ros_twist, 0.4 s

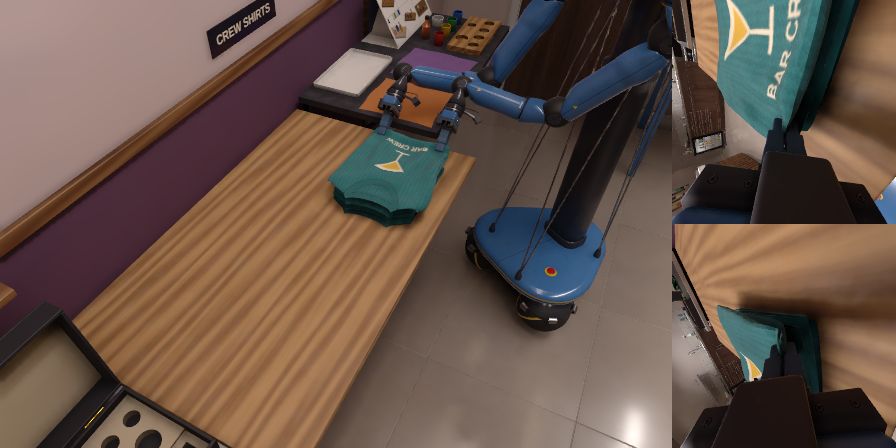R 660 -298 83, 60 44 -67, -54 -40 -74, 8. L 531 -121 82, 60 44 -67, -54 -39 -74, 8. Base. Camera 1427 1041 1144, -28 -66 -70, -91 42 -3

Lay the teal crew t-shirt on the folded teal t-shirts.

right_twist: {linear: {x: 0.000, y: 0.000, z: 0.000}, angular: {x: 0.00, y: 0.00, z: 0.00}}
right_gripper: {position: 0.028}
left_twist: {linear: {x: 0.000, y: 0.000, z: 0.000}, angular: {x: 0.00, y: 0.00, z: 0.00}}
left_gripper: {position: 0.028}
cmd_vel: {linear: {x: 0.000, y: 0.000}, angular: {z: 0.000}}
